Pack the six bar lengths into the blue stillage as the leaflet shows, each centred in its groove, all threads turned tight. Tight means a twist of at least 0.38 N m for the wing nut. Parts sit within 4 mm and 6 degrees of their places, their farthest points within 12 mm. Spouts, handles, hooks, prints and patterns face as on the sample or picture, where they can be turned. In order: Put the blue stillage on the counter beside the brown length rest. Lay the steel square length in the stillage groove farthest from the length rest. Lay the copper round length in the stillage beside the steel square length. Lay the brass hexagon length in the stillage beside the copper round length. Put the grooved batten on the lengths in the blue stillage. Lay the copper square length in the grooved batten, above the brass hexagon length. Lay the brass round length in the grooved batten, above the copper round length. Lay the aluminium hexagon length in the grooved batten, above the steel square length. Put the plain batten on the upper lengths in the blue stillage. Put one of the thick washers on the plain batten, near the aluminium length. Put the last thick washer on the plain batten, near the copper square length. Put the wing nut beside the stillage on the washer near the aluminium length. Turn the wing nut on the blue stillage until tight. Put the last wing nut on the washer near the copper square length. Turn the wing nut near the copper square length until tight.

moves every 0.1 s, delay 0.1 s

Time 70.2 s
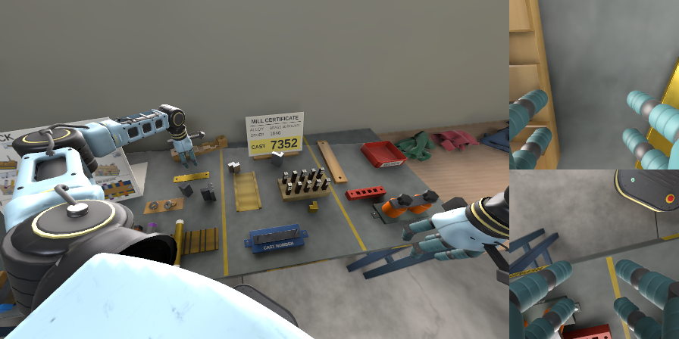C549 R593599282500600500400500510035t518474631i519525631m481525631r481475631e620550212 L427636387499600504537504407067t519535631i519452631m481452631r481535631e400560317 E529550

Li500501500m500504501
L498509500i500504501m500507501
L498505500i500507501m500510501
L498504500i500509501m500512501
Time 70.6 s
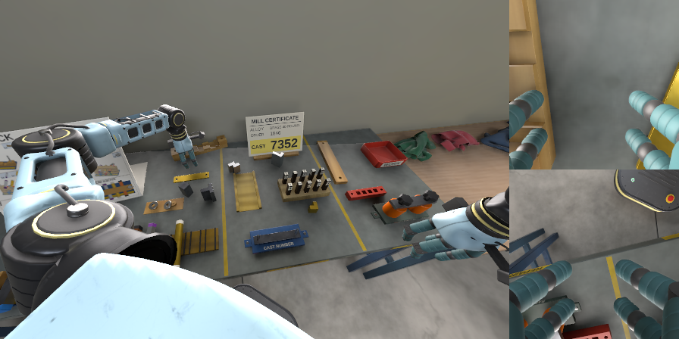C549 R593599282500600500400500510035t518474631i519525631m481525631r481475631e620550211 L427636387498600504537505407069t519536631i519451631m481451631r481536631e400560317 E529550

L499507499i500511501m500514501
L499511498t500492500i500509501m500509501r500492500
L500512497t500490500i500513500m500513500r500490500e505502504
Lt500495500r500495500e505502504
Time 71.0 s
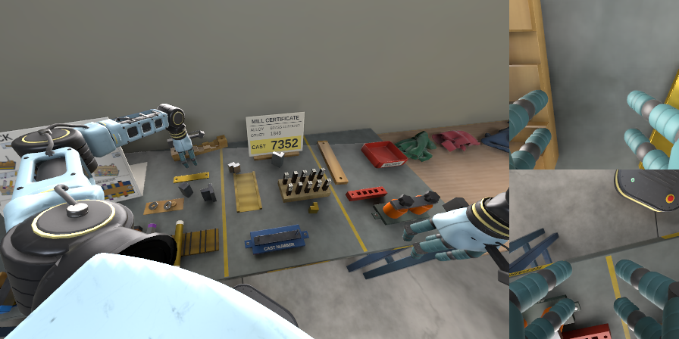C549 R593599281500600500400500510035t518474631i519525631m481525631r481475631e620550210 L427636387499600504537504407062t519532631i519454631m481454631r481533631e400560316 E529550

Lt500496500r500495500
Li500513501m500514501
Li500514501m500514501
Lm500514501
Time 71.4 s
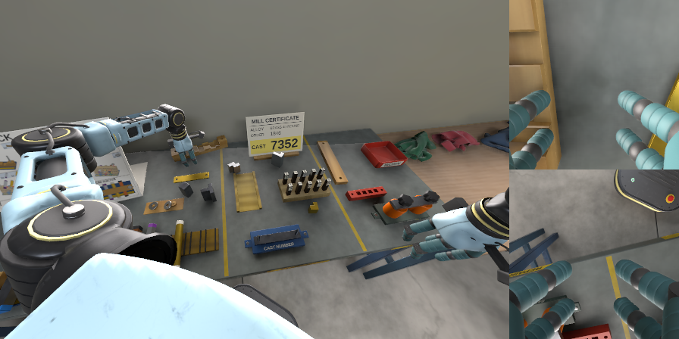C549 R593599282500600500400500510035t518474631i519525631m481525631r481475631e620550211 L427636387499600505537505407054t519527631i519457630m481456630r481527631e400560317 E529550

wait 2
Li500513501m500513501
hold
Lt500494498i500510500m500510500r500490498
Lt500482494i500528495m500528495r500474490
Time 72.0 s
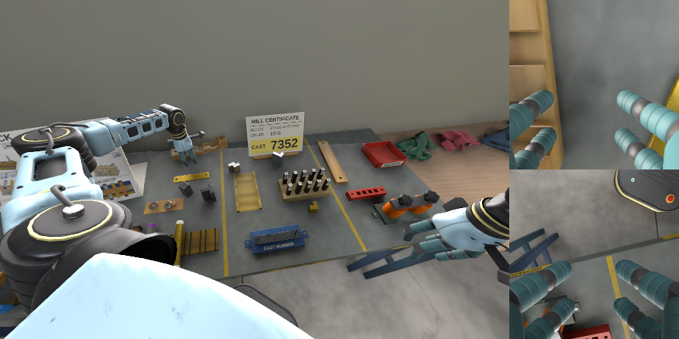C549 R593599282500600500400500510035t518474631i519525631m481525631r481475631e620550211 L427636387499600505537505407051t519526631i519459631m481459631r481527631e400560317 E529550

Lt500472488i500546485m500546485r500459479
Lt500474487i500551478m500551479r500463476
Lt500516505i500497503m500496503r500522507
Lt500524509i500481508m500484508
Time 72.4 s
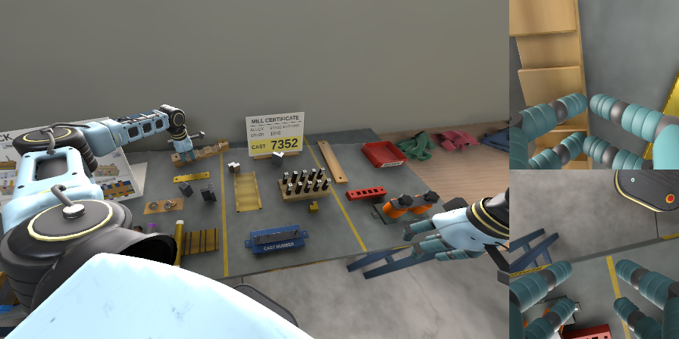C549 R593599281500600500400500510035t518474631i519525631m481525631r481475631e620550211 L427637387499600503537503407000t519503622i519492623m481489624r481498620e401560317 E529550

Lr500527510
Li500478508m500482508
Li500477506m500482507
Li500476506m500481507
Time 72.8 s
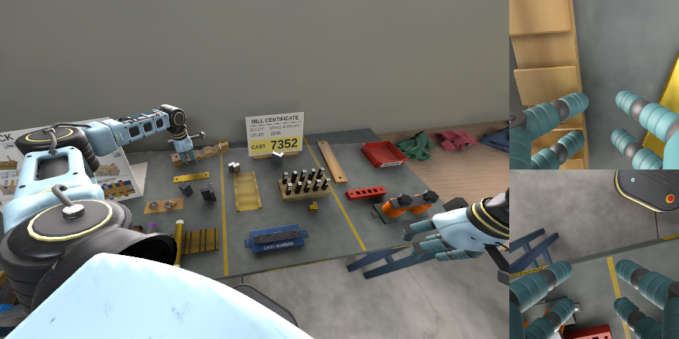C549 R593599282500600500400500510035t518474631i519525631m481525631r481475631e620550212 L427636386499600502536502407023t519526631i519487627m481484627r481525630e401560318 E529550

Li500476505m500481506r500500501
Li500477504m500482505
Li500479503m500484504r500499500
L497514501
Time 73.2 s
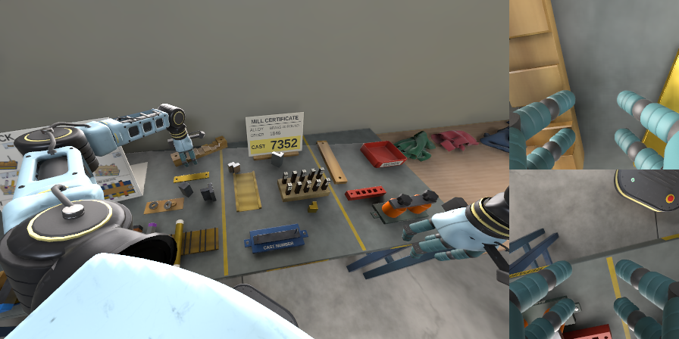C549 R593599282500600500400500510035t518474631i519525631m481525631r481475631e619550212 L427635387499600503537503407035t519526631i519475631m481475631r481526631e400560318 E529550

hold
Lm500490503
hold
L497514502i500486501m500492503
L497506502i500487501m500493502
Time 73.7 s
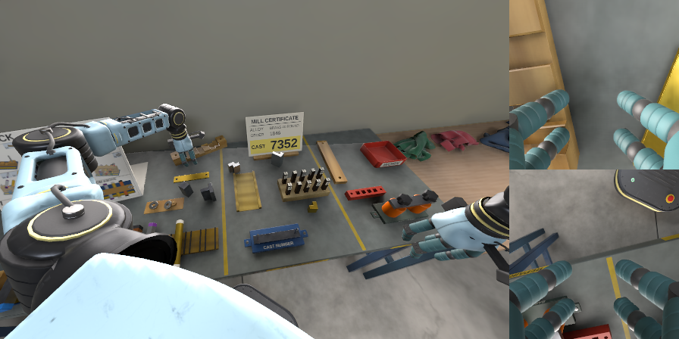C549 R593599282500600500400500510035t518474631i519525631m481525631r481475631e619550212 L427635387498600503537504407039t519526631i519472632m481470632r481526631e400560318 E529550

L497496502t500504500i500483500m500489502r500505500
L496484505497499497500t500510500i500476498m500483500r500511500
L496473508498497498500i500478497m500486499
L494468513499493498500i500498499m500497499
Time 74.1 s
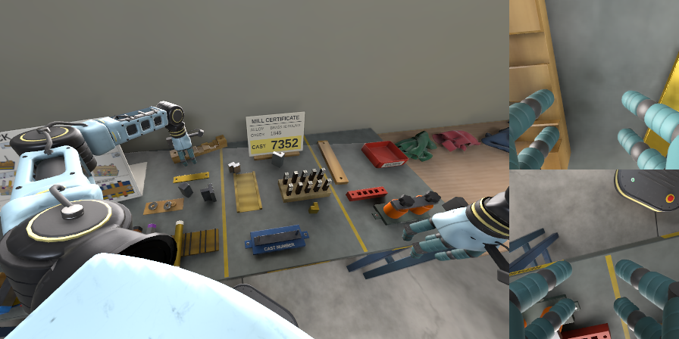C550 R593599281500600500400500510035t518474631i519525631m481525631r481475631e621550209 L427633386500600501537501407062t519533631i519455632m481458633r481532631e401559315 E529550

L492472518499490499500i500510500m500506499
L491480523499489500500i500513500m500509499
L490487525500489500500i500509500
L493492518500492501500
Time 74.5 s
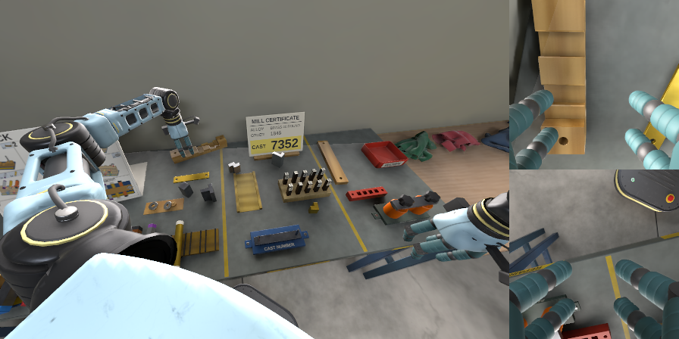C549 R593599281500600500401500510035t518474631i519525631m481525631r481475631e620550210 L424624393501600500546500411060t519536631i519460631m481461632r481536631e403559319 E529550

L496495510
hold
hold
hold
